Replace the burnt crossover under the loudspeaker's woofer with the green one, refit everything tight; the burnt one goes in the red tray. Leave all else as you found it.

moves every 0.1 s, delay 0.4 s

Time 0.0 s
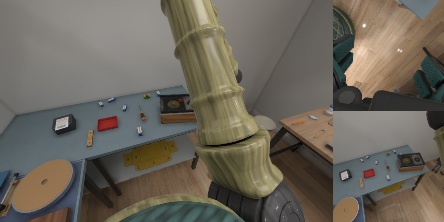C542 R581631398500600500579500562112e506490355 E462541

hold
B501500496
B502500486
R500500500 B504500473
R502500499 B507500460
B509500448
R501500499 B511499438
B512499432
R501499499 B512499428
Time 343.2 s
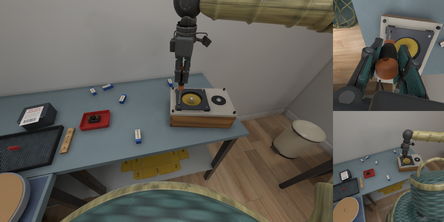C546 R516568365500600499531501595030e628517322 E503546

R499503500500553499500e493478488
R499503500500552499500
R499503501499552500500e491478488
R500503501499553500500e490478487
R499503500500553499500e488477487
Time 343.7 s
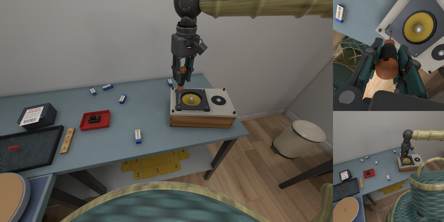C546 R516568365499600499596501528030e626506316 E503546

R499503500500553499500
R500503501499552499500e484474485
R500502501499549499500e484477486
R500499501499531499500
R500495500500508499500
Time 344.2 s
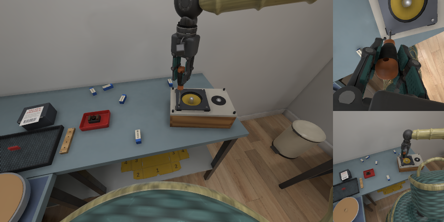C546 R515568365498600501577502436030e621494309 E503546

R500495500500480499500e505508506
R499497499500459500500e513521514
R500500500499450501500
R500500499500448500500e514526517
R499500498500447500500
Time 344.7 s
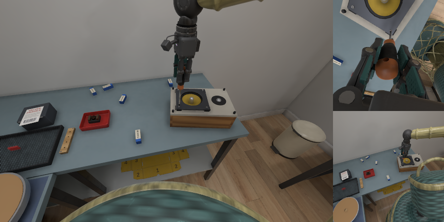C546 R515567365499600501523501403030e616484303 E503546

R499501499500447500500e510525516
R500500499500448501500
R500500499499448501500e509524514
R500499499500447500500e507524515
R500500500500447500500
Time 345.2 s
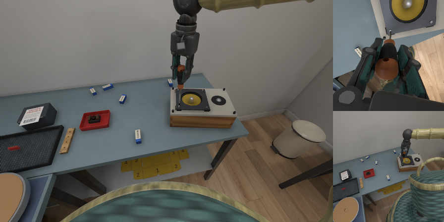C546 R515567365499600500590501457030e622496311 E503546

R501500499500448500500e505522512
R500500499500447500500
R500501500500447500500e503520511
R500500500500448500500e503521511
R501500500500448500500
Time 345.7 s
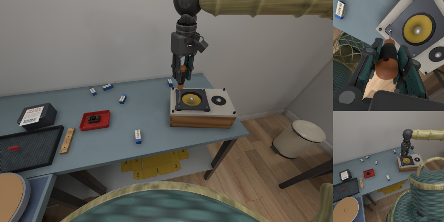C546 R516567365499600499580501560030e627511319 E503546

R501500500500447500500e502519510
R500500500500447500500
R500500501499448501500e501520510
R500500501499448501500
R500500501500448500500e500519509
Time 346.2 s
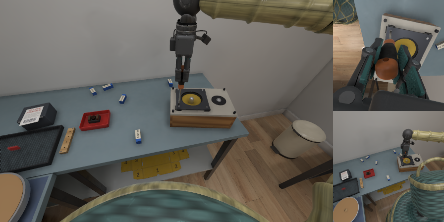C546 R516567365501600499494501600030e629522325 E503546

R499500501501447500500
R499500501500447500500e498518509
R499499501500447500500
R499501501500451500500e500517507
R499504500500470500500
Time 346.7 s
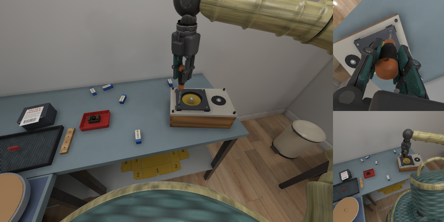C546 R516567365501600500413501550030e629532330 E503546

R499507499500489500500e501500499
R500505499e502493496
R500503499e501497498
hold
hold
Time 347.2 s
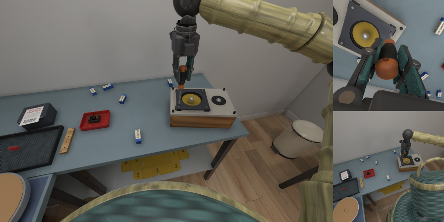C546 R516568366501600501403501477030e628538333 E503546

R500503500499522500500
R500503499499545500500e500488495
R500503499499553500500
R500503499499553500500e500484493
R500503499500554500500e500485493
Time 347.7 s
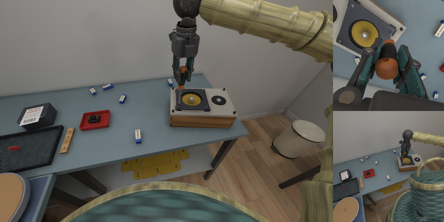C546 R516568366501600501403501475030e629536332 E503546

R500503499500554499500
R499503500499554499500e499483492
R499503500499554499500
R499503499500554500500e499483491
R500503499500554500500
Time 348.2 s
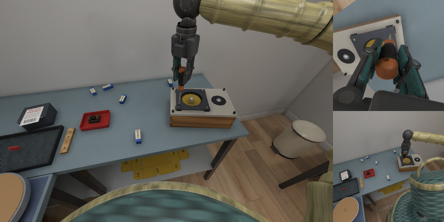C546 R516568365501600501421500561030e629528328 E503546

R499503499500554499500e498482491
R499503500499554499500
R499503500499553499500e495481491
R499503500499554500500
R499503500499554500500e494480489
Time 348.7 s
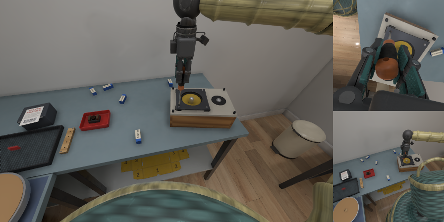C546 R516568365500600500507500600030e629518323 E503546

R499503500499554499500e494481490
R499503500499554499500
R499503500499554500500e491477487
R499503500499554500500e491478487
R499503500499553499500e489477487
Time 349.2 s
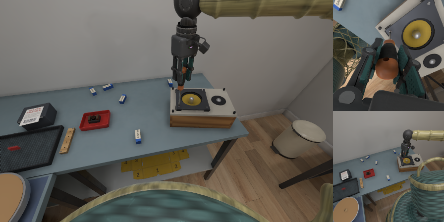C546 R516568365499600500587501549030e626507317 E503546

R500503501499554499500
R500503500499554499500e486475485
R500503500500554499500
R500502501499550499500e482476485
R500499501499532499500
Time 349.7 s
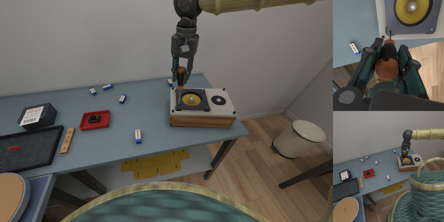C546 R515568365499600500589501454030e622494310 E503546

R500495501499509499500
R500495500500481500500e507509507
R500498499500459500500e515521515
R500500499500449500500e516526517
R499500499499447500500
